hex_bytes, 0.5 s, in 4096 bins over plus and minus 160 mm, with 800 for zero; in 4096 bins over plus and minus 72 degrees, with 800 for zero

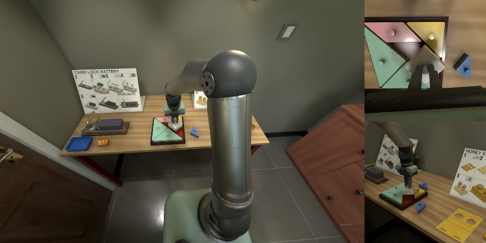R -43 553 485, 0 100 0, 99 0 15, 14. Camera 650, 0 75 66, 100 0 0

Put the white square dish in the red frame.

7F97ED8517FE801808FFF
